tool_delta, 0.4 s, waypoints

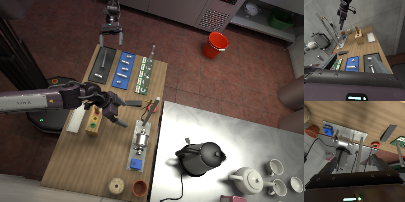R 40 789 305, 68 72 -11, -9 24 97, 110. L -61 822 739, 7 33 -94, -90 43 9, 110. Base. Camera 1005, 19 88 43, 98 -21 0

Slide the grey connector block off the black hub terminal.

R502487446500500500500 L501500500 B500500500
